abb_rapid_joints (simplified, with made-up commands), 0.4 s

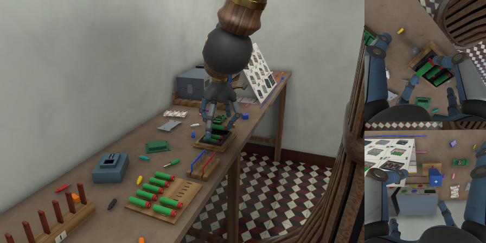R joints 91 63 -104 105 60 -85 -26, 517 -542 281, 0 0 -100, 71 71 0, 121, tips 0 -70 179, 146 0 158, 0 70 179, -146 0 158. L joints 8 20 -79 81 20 -86 69, 416 -152 61, 0 0 -100, -100 -1 0, 60, tips 0 40 178, 115 0 177, 0 -39 178, -116 0 177. Torso joints 634. Base. Camera 35 820 513, 46 -80 -39, -88 -47 -5
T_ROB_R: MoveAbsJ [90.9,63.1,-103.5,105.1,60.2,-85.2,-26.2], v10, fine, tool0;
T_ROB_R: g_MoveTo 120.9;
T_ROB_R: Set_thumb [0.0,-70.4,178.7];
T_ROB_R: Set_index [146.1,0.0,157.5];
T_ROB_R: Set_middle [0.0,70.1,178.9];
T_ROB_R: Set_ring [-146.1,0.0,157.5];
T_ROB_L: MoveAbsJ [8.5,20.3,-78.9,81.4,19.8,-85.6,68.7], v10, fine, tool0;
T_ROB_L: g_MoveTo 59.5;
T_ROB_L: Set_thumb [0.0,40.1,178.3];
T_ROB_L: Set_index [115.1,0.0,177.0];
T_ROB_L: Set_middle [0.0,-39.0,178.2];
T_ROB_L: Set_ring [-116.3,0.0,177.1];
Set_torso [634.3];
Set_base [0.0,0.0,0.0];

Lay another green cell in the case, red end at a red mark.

T_ROB_R: g_MoveTo 120.8;
T_ROB_R: Set_thumb [0.0,-70.1,178.7];
T_ROB_R: Set_index [146.1,0.0,157.6];
T_ROB_R: Set_middle [0.0,70.6,178.9];
T_ROB_R: Set_ring [-146.1,0.0,157.6];
T_ROB_L: MoveAbsJ [7.6,20.3,-78.2,79.2,20.0,-83.7,68.6], v40, fine, tool0;
T_ROB_L: g_MoveTo 45.0;
T_ROB_L: Set_thumb [0.0,34.1,176.3];
T_ROB_L: Set_index [115.0,0.0,177.1];
T_ROB_L: Set_middle [0.0,-31.0,176.2];
T_ROB_L: Set_ring [-116.7,0.0,176.9];
Set_base [0.1,-0.1,0.0];
